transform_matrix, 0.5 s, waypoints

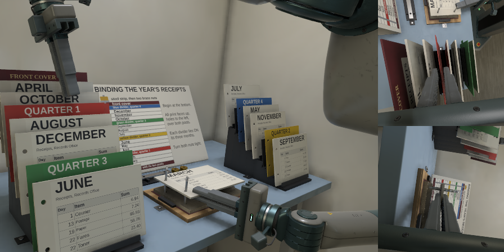R 411 111 51, 93 38 0, 0 0 100, 4. L 545 389 284, -21 -21 -96, -96 -14 24, 14. Base. Camera -177 580 383, 80 -57 -21, -56 -82 10
right matrix: -0.378 0.001 0.926 0.411 0.926 0.001 0.378 0.111 0.000 1.000 -0.001 0.051; gripper: 0.004
left matrix: 0.185 -0.960 -0.212 0.545 -0.968 -0.142 -0.207 0.389 0.168 0.243 -0.955 0.284; gripper: 0.014
base: 0.000 0.000 0.000

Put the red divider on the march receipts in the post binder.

right matrix: -0.379 0.002 0.925 0.411 0.925 0.004 0.379 0.111 -0.003 1.000 -0.003 0.040; gripper: 0.000
left matrix: 0.186 -0.960 -0.210 0.536 -0.968 -0.142 -0.208 0.388 0.169 0.242 -0.955 0.246
